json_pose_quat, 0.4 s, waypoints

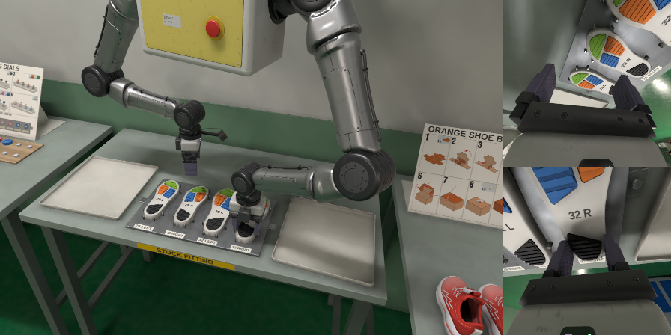R -39 -136 43, 0 0 -100, 26 -97 0, 52. L 51 120 130, 0 0 -100, -86 -51 0, 94. Base. Camera -726 -483 767, 74 37 -55, 47 -88 5
{"right": {"position": [-0.039, -0.136, 0.043], "rotation": [0.001, -0.992, -0.129, -0.001], "gripper": 0.052}, "left": {"position": [0.051, 0.120, 0.130], "rotation": [0.001, 0.868, -0.496, 0.001], "gripper": 0.094}, "base": [0.000, 0.000, 0.000]}

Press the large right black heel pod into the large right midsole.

{"right": {"position": [-0.037, -0.155, 0.054]}}
